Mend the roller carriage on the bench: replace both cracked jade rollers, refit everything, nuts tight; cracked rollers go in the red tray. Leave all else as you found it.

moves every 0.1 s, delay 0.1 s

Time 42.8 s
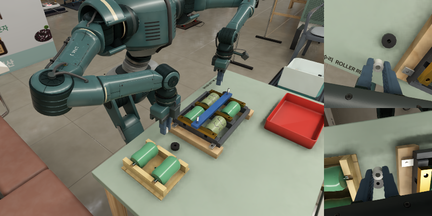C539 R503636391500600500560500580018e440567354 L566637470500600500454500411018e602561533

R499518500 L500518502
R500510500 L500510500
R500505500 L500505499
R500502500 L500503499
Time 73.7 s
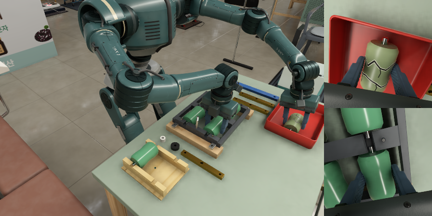C539 R549637397501600500575499434054e484570361 L624643405513599489426517565051e595569480

hold
L500495500
R500498500 L500491500
R500489500 L500484500
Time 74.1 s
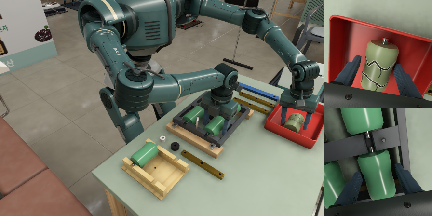C539 R549637397501600499575499434064e484570361 L624642405513599489426517566064e595568480

R500480500 L499477500
R500475500 L500473500
R499474499 L498474500
R493472496 L489479504500500501500
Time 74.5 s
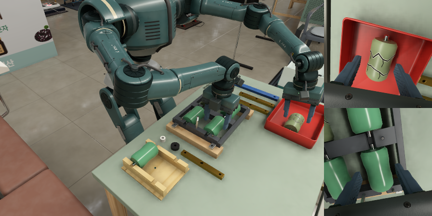C539 R549630397501600499575499434064e484567360 L624633405513599489426517566064e596563482

R484472492 L477485509501500502500
R470477486 L465487514502500502500
R458485480 L456487517502500502500
R452493477 L452488518502500502500
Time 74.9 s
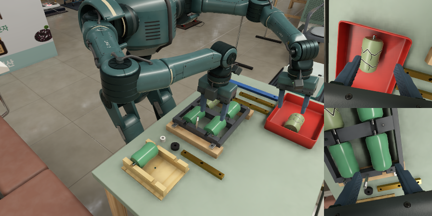C539 R542618393501600499575499434064e476561357 L615625409511599490426515566064e599558488

R452500476 L451490519503500503500e504489514
R452505476 L451492519503500503500e502488509
R452507477 L451493518503500503500
R451509477e441499504 L450495518503500503500
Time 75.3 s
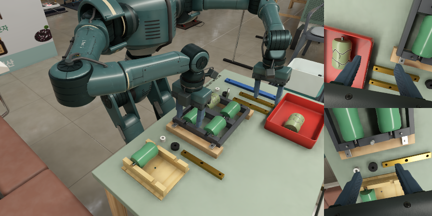C539 R520617383501600499575498434064e451560352 L594620417508599493426511566064e601553495

R453511477 L450496519502500503500
R455513479 L451499519502500504500
R458514480 L451501518503500504500
R467513484 L451506518503500503500
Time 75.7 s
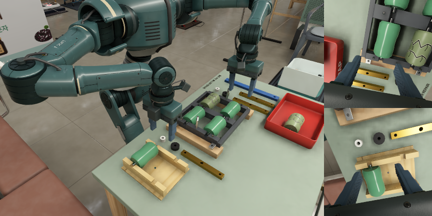C539 R499622374501600499575499434064e426560357 L572618426504600496425506566064e601551496

R477510489 L455512517502500502500
R487507493 L467520513502500502500
R494504496 L479526508
R498502499 L490527504
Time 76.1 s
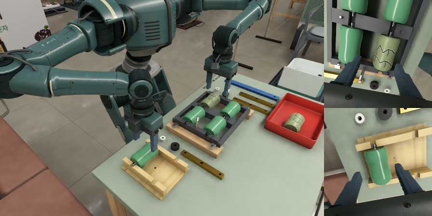C539 R487626369501600499575499434064e413560362 L553623434501600500425501566064e600554491

R499500500 L497525501e499512497
L500523500e499508497
L501520500e499508498
L501513499e500508500
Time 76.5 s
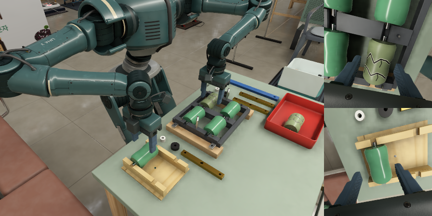C539 R487627368501600499575499434064e413560363 L550634435500600500425500566064e599560489

L500507500
hold
R500500500501500500500 L500501500
hold
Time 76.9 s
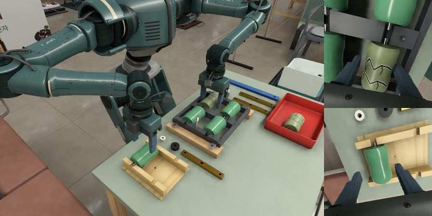C539 R487627368501600499575499434064e413560363 L551638435500600500425500567064e599562488

hold
L500500500500499500480
hold
hold
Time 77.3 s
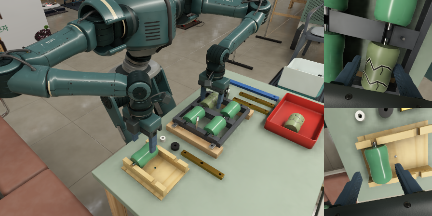C539 R487627368501600500575499434064e413560363 L551639435500600500425500566059e599562488

L501499499
hold
L501497499
L501494499500500500500
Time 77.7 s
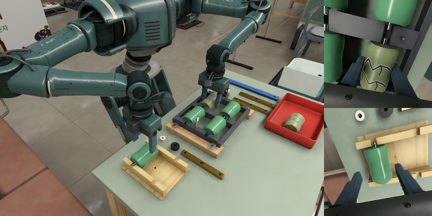C539 R487627368501600500575500434064e413561363 L550639435500600500425500566051e599562488

L500485499
L500476499
L500472500
L500470500
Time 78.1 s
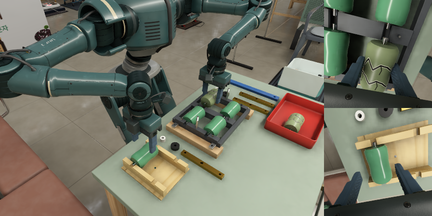C539 R487627368501600500575500434064e413560363 L551631435500600500425500566051e599559489

L501465500
L502459500
L505453500
L509449500e500472511
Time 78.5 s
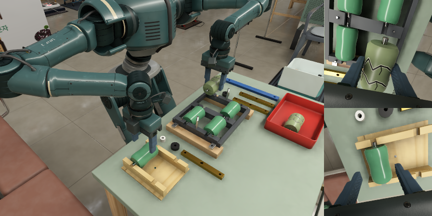C539 R487627368501600500575500434064e413560363 L551615435500600500425500566051e600551491

L514449499499500500500e499472513
L518450498499500499500
L524452498499500499500
L528455497499500499500
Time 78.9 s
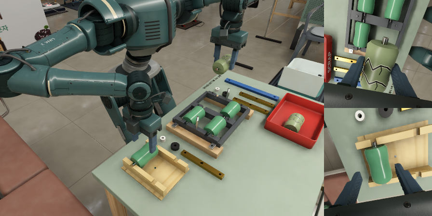C539 R487627368501600500575499434064e413560363 L559592434501600499425501566051e600540496

L534460497499500498500
L539464497499500498500
L544470496498500498500
L547476495498500498500
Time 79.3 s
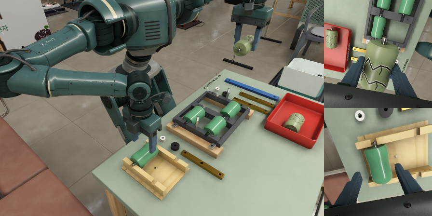C539 R487627368501600500575500434064e413560363 L575575432503600497425504566051e599534502

L550484495498500498500
L552490495498500497500e500499505
L553499495498500497500e501502503
R500500500 L553505495498500497500e502506500
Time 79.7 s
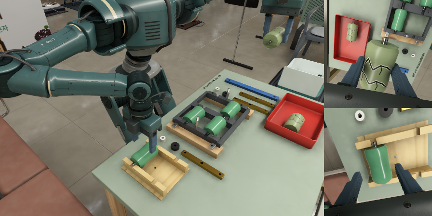C539 R487627368501600500575500434064e413560363 L597569430506600494425508566051e600534505

L551514495498500497500e503510497
L549521495498500497500e503512497
L545528495498500497500e503514496
L541533495498500498500e503516494
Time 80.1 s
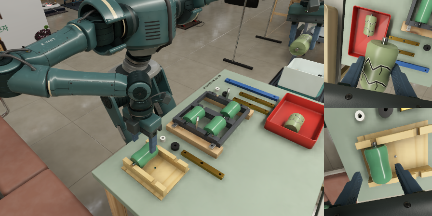C539 R487627368501600500575499434064e413560363 L620576427509599492426512566051e601537504

L536539495498500498500e503518494
L531543496
L525547497499500498500
L520549497499500498500
